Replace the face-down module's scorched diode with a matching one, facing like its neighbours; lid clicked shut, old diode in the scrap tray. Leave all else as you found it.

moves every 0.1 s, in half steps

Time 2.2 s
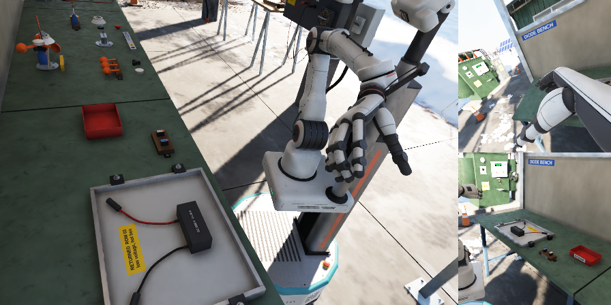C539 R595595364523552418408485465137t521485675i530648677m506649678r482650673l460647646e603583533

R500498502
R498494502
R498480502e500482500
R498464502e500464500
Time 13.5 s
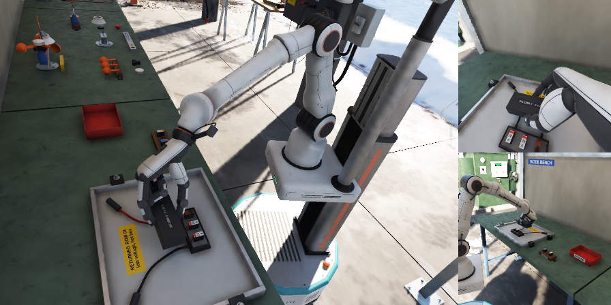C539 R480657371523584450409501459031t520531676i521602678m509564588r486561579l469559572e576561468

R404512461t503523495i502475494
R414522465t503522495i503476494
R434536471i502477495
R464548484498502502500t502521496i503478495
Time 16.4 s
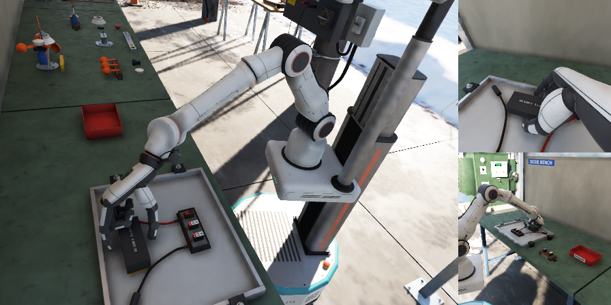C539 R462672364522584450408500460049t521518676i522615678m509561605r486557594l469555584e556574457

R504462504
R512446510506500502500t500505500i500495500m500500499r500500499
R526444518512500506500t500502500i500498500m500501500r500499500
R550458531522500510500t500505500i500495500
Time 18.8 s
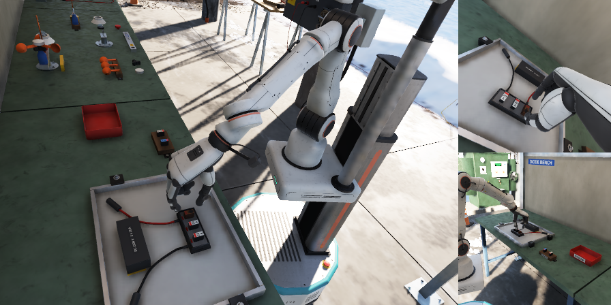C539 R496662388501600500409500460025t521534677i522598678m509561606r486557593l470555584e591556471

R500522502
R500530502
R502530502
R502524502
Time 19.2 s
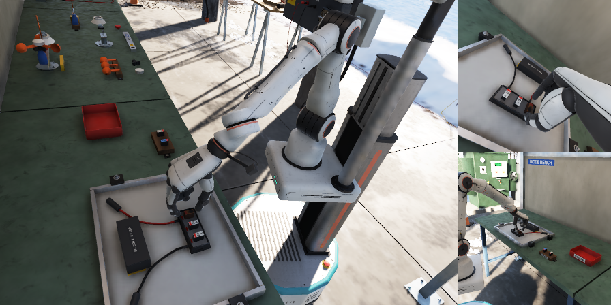C539 R496669388501600500409501460025t521534677i522598678m509561606r486557593l470555584e589557469

R502518502
hold
R500502502
hold
Rt500504500i500498500
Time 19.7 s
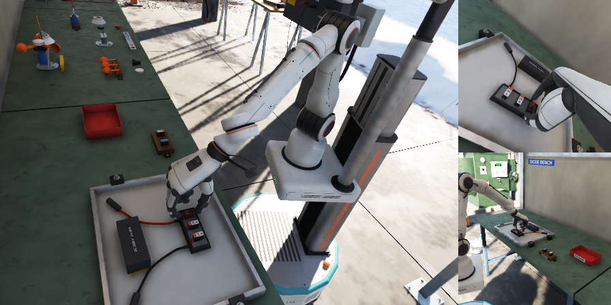C539 R496671388501600500409501460025t521534677i522598678m509561606r486557593l470555584e588557468

Rt500506500i500495500
Rt500506500
Rt500505500i500495500
Rt500499500i500495500
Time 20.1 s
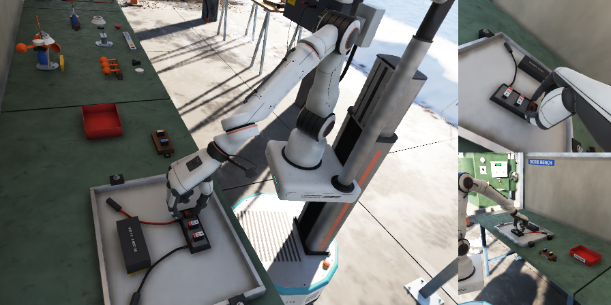C539 R496671388501600500409501460019t522538677i522594678m509561606r486557593l470555584e588557468

Ri500495500
Ri500495500
Ri500495500
R502498502i500495500
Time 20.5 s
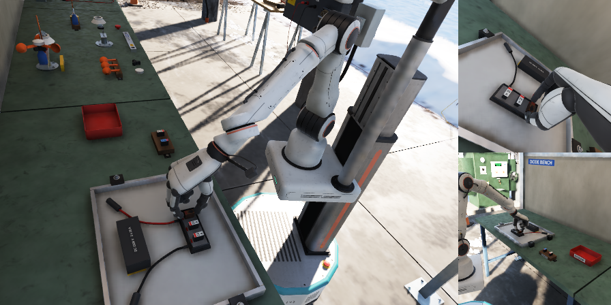C539 R496671388501600500409500460016t521537677i522587678m509561606r486557593l470555584e588557468

Ri500494500
Ri501494500
Rt501510498i502491497m500500499
Rt503529492i505474489m500500496r500501497l501501497
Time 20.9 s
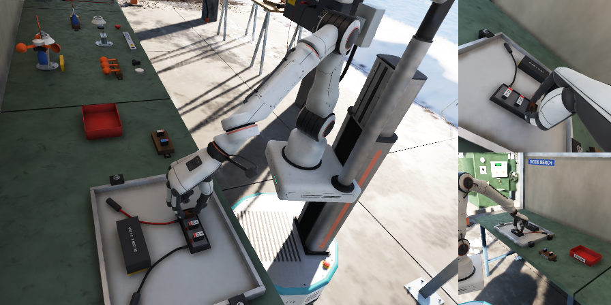C539 R496670388500600500409500460014t521538677i523584679m509561605r486557593l470555584e588557468

Rt504545483i508458478m500499495r500500496l501501496
Rt505548480i509454475m500500495r500500496
R502500502500500500500t505548480i509452474m500500495r500500496l501501496
Rm500500495r500500496
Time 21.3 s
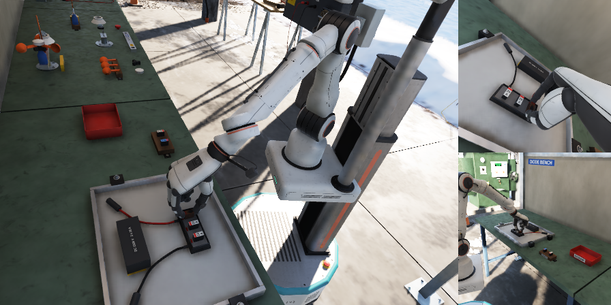C539 R496670388500600500408500460010t521542676i523584678m509562599r486557589l470557580e589557469

Rm500500496r500501496l500501497
Rm500500496r500501496l500501497
R500498502m500500496r500501496l500501497
R500488502m500500496r499501496l500501497
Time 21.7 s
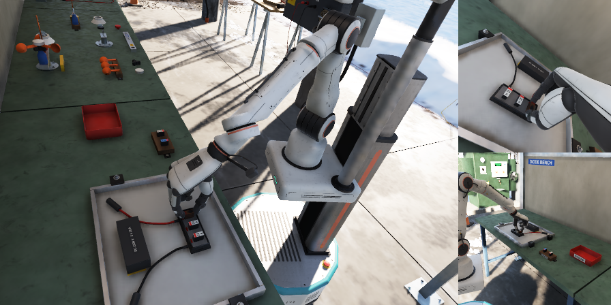C539 R496670388500600500408500460010t521542676i523584678m509562594r486558584l470558576e589557469

R502476502m500501496r499501497l500501497
R500462500
R498446502m500502498r500502498
R490446514498504502500
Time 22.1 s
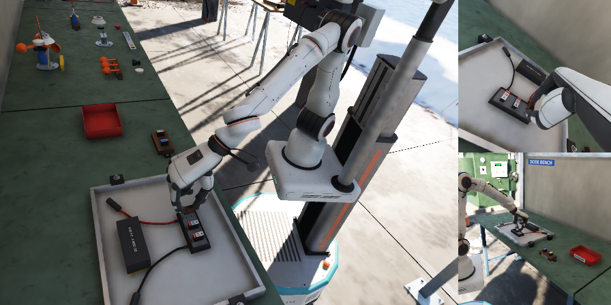C539 R496665388500600499408500460010t521542676i523584678m509563590r486559581l469559573e591556471

R478450528494510504500
R453460551488520508500
R433480571482528512500
R425490579482530516500
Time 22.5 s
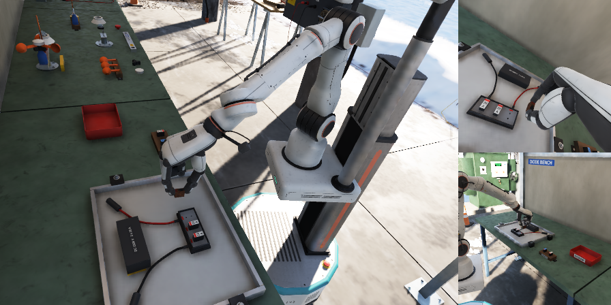C539 R488656395495600493405493470011t521542676i523584678m510564590r486560580l469559573e594555476

R427492579482530518500
R429492575484528520500
R437492569488526518500
R443492561490524516500
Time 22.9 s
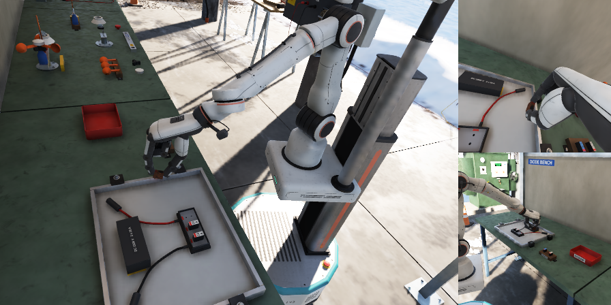C539 R470654412479596482403478494011t521542676i523584678m510564590r486560580l469559573e593555478

R441492563490524518500
R437494567490524518500
R437494569492526518500
R429494577492530518500
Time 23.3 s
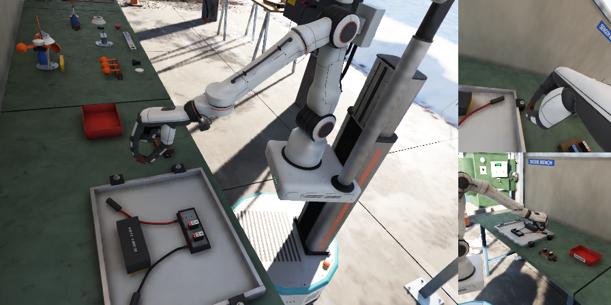C539 R458653424467592480406468511011t521542676i523584678m510564590r486560580l469559573e590556477

R421494589492534518500
R417498599492536516500
R417500601492538512500
R419502603492540508500
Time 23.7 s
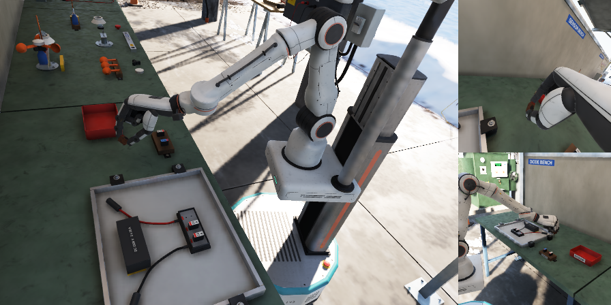C539 R437652446452586486417460539011t521542676i523584678m510564590r486560580l469559573e580558476

R421504605492540506500
R423506609492542502500
R427508611490542498500
R429508611488542496500
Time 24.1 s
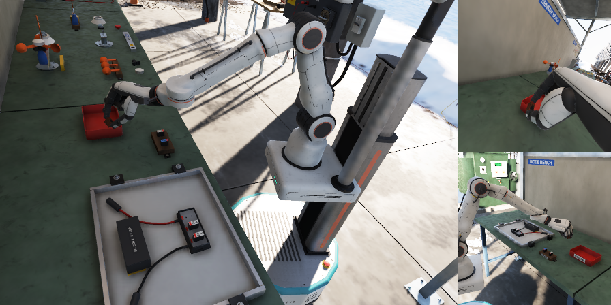C539 R420653470448585494432464564011t521542676i523584678m510564590r486560580l469559573e566564476

R431510607488542498500
R437508599488540498500
R445510587490534500500
R457512571492526500500
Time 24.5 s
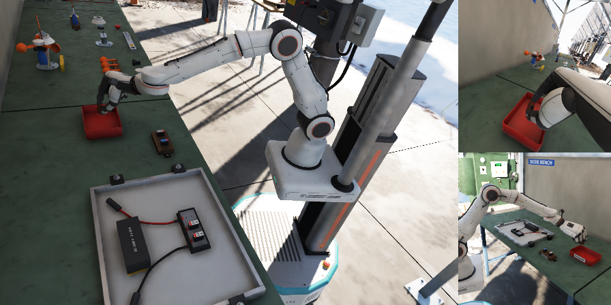C539 R407654488450586499450472582011t521542676i523584678m510564590r486560580l469559573e552572478

R469522554494522500500t507547480m500500499r499501499
R480528534498514502500
R492532512
R500522500
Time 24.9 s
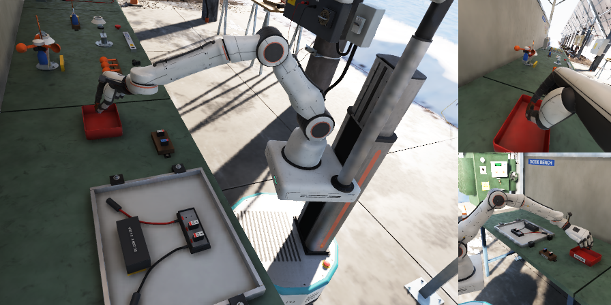C539 R401659499450586502460475588011t521542676i523584678m510564589r485561580l469559573e545578479

R504510498
hold
hold
hold
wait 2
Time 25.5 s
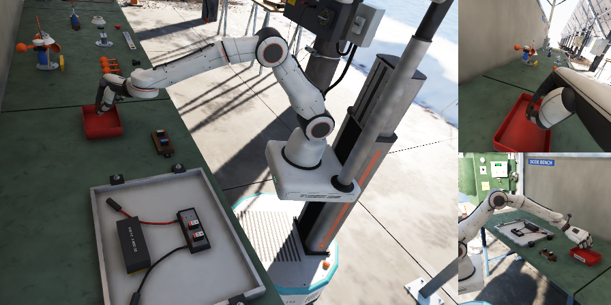C539 R401662498449586503461474588011t521542676i523584678m510564589r485561579l469559573e545578479

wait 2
R510514500
R516530500
R514544502
R508550502
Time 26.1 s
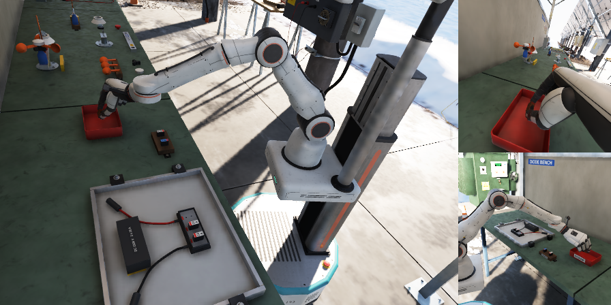C539 R403667498449586503461474588011t521542676i523584678m510564589r485561579l469559573e545578479

R504544500
R502530500
hold
Rt506536487i507463483
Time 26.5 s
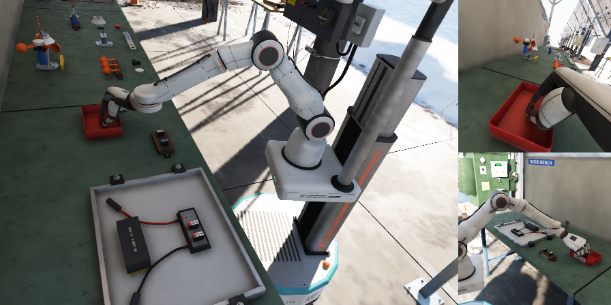C539 R404674498449586503461474588011t521542676i523584678m510564589r485561579l469559573e543581479

Rt502513497i502486496
R502500500t499500500i500501500
Rt499499500i500501500
Rt499499500i500501500
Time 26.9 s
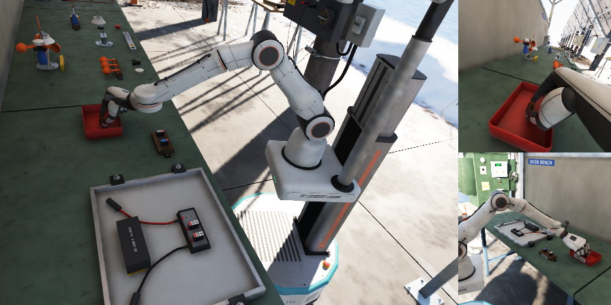C539 R404674498449586503461474588014t521540676i522586679m510564589r485561579l469559573e543581479

Rt500498500i500501500
Rt500495499i500506499m500499502r500499502l500499502
Rt500490500i499514499m500500503l500500504
Rt500493500m499498510r500497508l501497507
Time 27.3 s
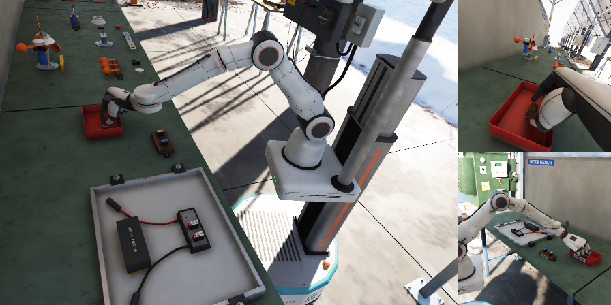C539 R404675498449586503461474588019t521537676i522590678m510563590r485560581l469559574e542581479

Rt500499501i499506500m499499506r500498506l501499504
Rm499498511l501498507
R502498502m500500508r500500503l501498504
Rr500500503l501498504
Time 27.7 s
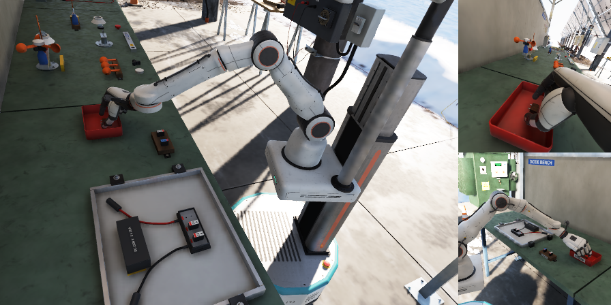C539 R404675498449586503461474588026t521533677i521600678m509561602r486558588l469556582e542581479

Rt500501500r500500503l501500502
Rm500500502r500500503l501500502
Rm500500501r500500503
hold
Rr500500502
hold
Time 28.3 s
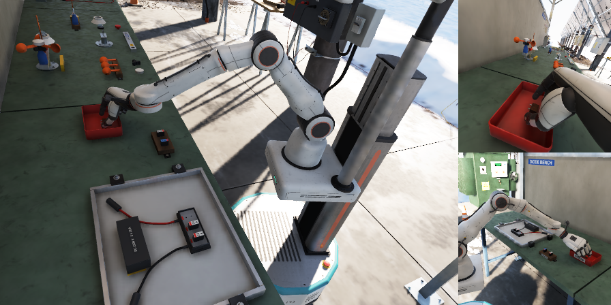C539 R404675498449586503461474588025t521534677i521599678m509561605r486558593l470555585e542581479

hold
R502480500
R502458500
R502432500500502500500
R508424500498508498500
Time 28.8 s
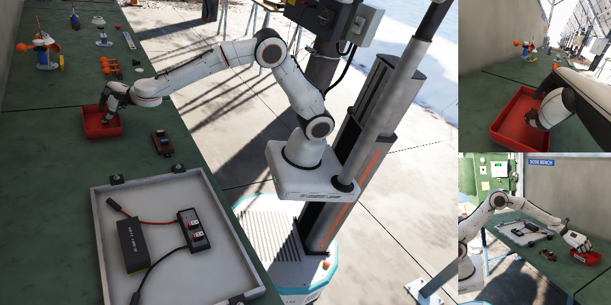C539 R404667498449586503461474589025t521534677i521599678m509561605r486557594l470555585e545578479

R526436492496524492500
R548462485494542486500
R562480479492554482500
R566484479490558480500
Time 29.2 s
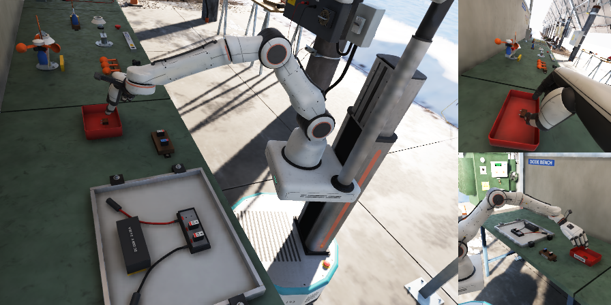C539 R413657496458590511485481597025t521534677i521599678m509561605r486557594l470555585e546578475

R570486479488560480500
R572490483486562480500
R574494483482562482500
R572498483480562484500t500499500
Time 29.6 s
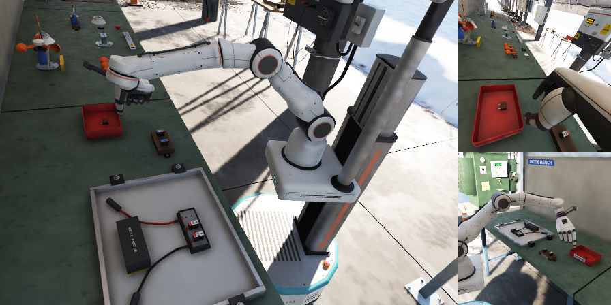C539 R429655492476596516527491596025t521534677i521599678m509561605r486557594l470555585e540585471

R574502485478562486500
R574508487478562488500i500501500
R574510489478560490500
R574512489478558492500t500499500
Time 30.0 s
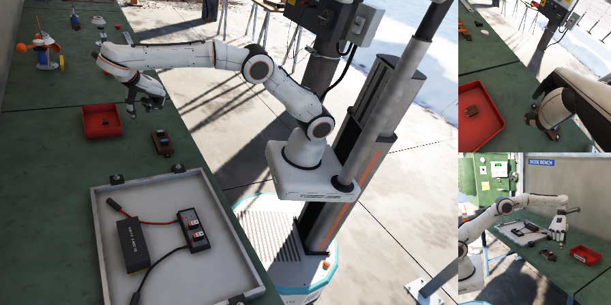C539 R445656488488599507566503575026t521533677i521600678m509561605r486557594l470555585e535590473

R568512491480552496500
R562512493482546498500
R554510495484538498500
R544512497486530498500
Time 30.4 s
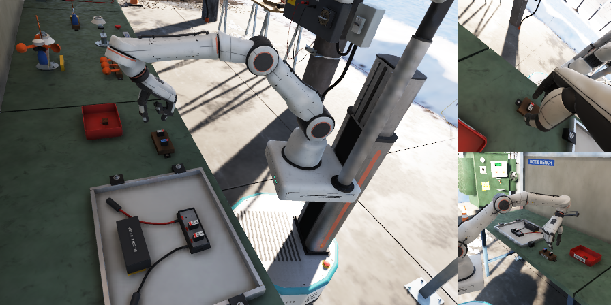C539 R457658485489599498587511548027t521533677i521601678m509562605r486557594l470555585e540584477

R528518500492520498500
R514526502
R506520500
hold
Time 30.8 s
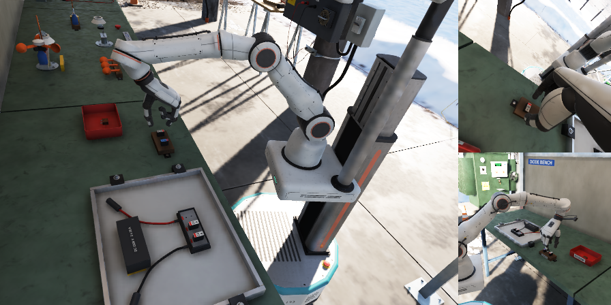C539 R461662484489599495591512539027t521533677i521601678m509562605r486557594l470555585e541583479

hold
hold
R502498502
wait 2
R504506500502500494500
R506514498506500488500
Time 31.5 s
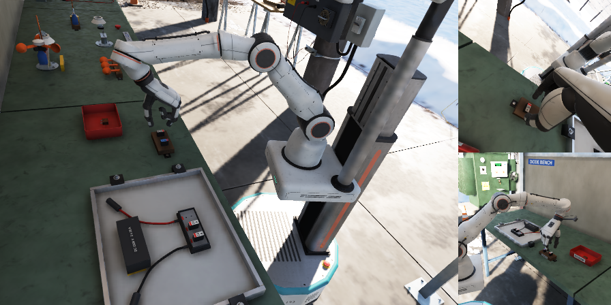C539 R461663484491599496591510540027t521533677i521601678m509562605r486557594l470555585e540584479

R506522498506500486500
R506526498506498486500
R506528500
R504524500502500498500
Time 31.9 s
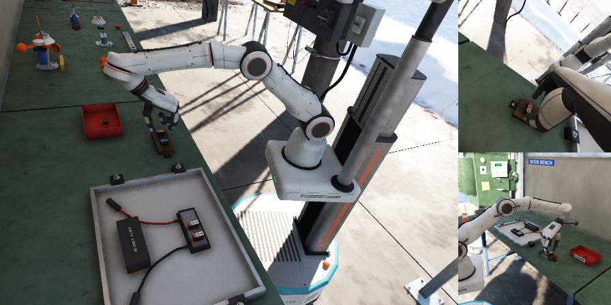C539 R462669484500600500591500541027t521533677i521601678m509562605r486557594l470555585e535590477

R502512502
hold
R502498500
Rt500504500i500497500
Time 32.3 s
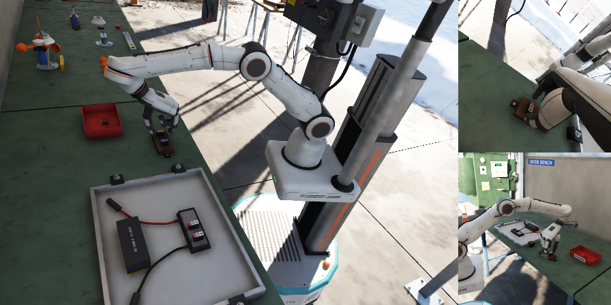C539 R462670484500600500592500540027t521533677i521601678m509562605r486557594l470555585e535590477

Rt500506500i500495500
Rt500506500i500495500
Rt500505500i500495500
Rt500505500i500495500
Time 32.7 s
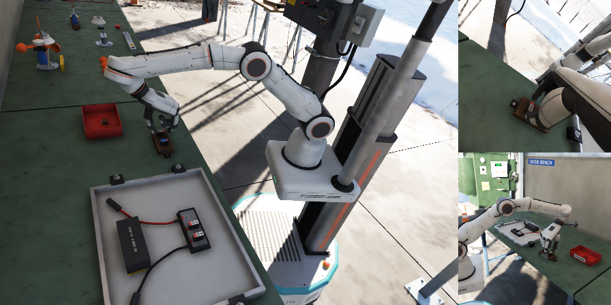C539 R462670484500600500592500540020t521538677i522596678m509561605r486557594l470555585e535590477

Rt500500499i500495500
Rt500499500i500494500
Ri500494500
Ri500494500
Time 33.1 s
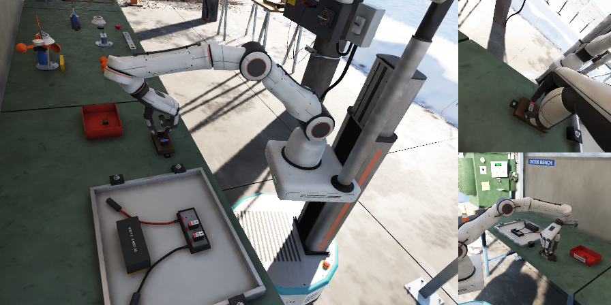C539 R462670484500600500592500540016t521538677i522590678m509562605r486557594l470555585e535590477

Ri500494500
Ri500494500
Rt500503499i500498499
Rt502522494i503482493m500500498r500500498l500501498
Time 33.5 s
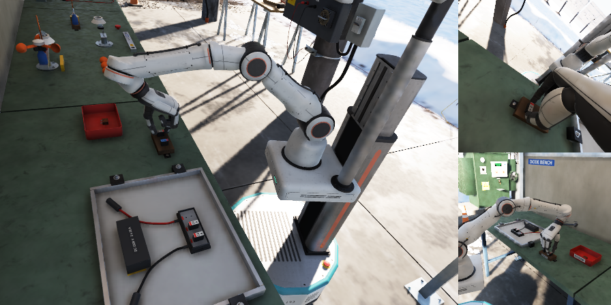C539 R462670484500600500592500540014t521537677i522584679m509562605r486557594l470555585e535590477

Rt504540486i506466484m500499495r500500496l501500496
Rt506551478i509454475m500500495r500500496l501501496
Rt506550479m500500495r500500496l501501496
Rm500500495r500500496l501501496
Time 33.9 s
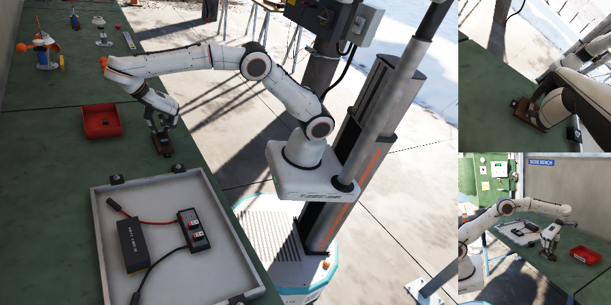C539 R462670484500600500592500540010t519542676i524583678m509562600r486557589l470556581e535590477

Rt508548480r500501496
Ri508454475m500500496r500501496l500501497
R502496502t509548479m500500496r500501496l500501497
R502482502
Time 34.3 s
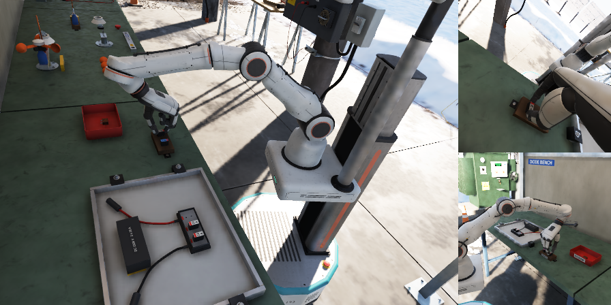C539 R462670484500600500592500540010t519542676i523583678m509562594r486558584l470558576e535590477

R502464500500498500500m500500496r500501496l500501497
R506450490504492502500
R510448478510482504500m500501497r499501497l500501498
R518464460516468510500t510548479m500502498r499502498
